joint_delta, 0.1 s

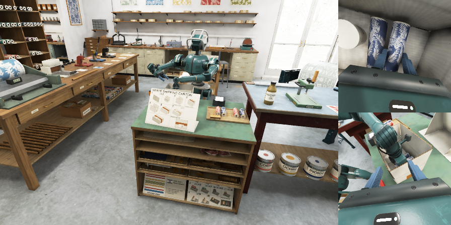R joints 64 45 -47 87 -61 77 -55, 513 -127 239, 0 87 -50, 100 0 -1, 70. L joints 82 8 -94 73 -109 82 86, 544 10 45, 21 8 -97, 33 -95 -1, 40. Torso joints 375. Base. Camera 2136 871 786, -78 -45 -44, -51 86 1

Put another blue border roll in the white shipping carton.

L492496496491495493503514 B500500500
